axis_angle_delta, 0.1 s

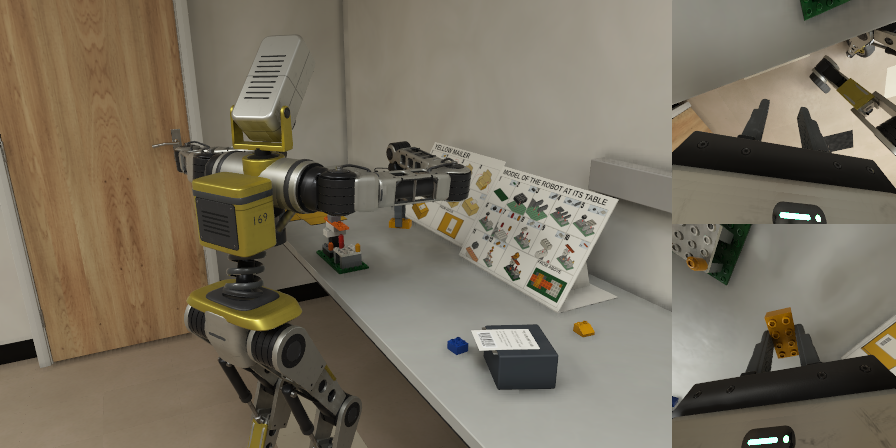R 463 -125 122, 1 -1 -100, 95 32 1, 30. L 310 230 112, 1 0 -100, -88 -47 -1, 40. Base. Camera -881 -964 644, 74 60 -32, 62 -79 -4

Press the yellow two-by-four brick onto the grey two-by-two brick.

right position: -1.9 4.1 1.5; rotation: 0.04 0.06 1.00 9.5; gripper: 0.0
base: 0.0 0.0 0.0
